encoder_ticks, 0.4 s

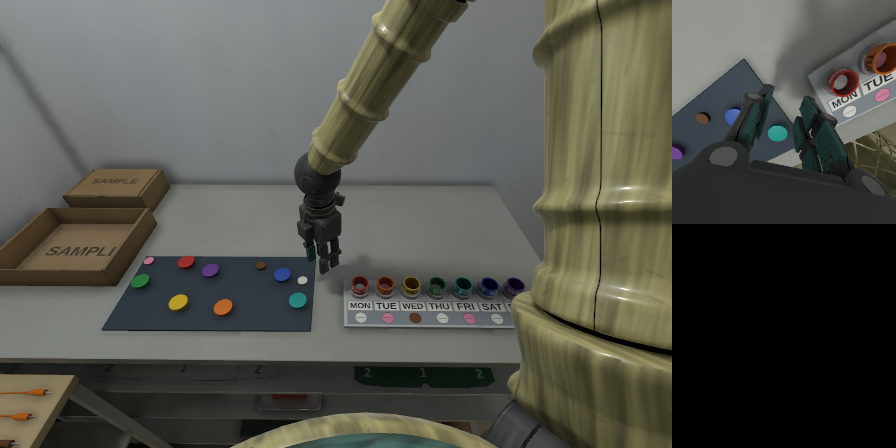R joints 148 15 12 128 -44 -29 117, 574 -203 98, -1 -1 -100, -96 -26 1, 37. Torso joints 634. Base. Head -24 42. Camera 126 -35 639, 67 -31 -67, -41 -91 0
3728,2222,2184,3504,1552,1716,3378,37,634,0,0,2048,1771,2529

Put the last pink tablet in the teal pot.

3670,2164,2274,3410,1605,1677,3406,37,634,0,0,2048,1772,2529
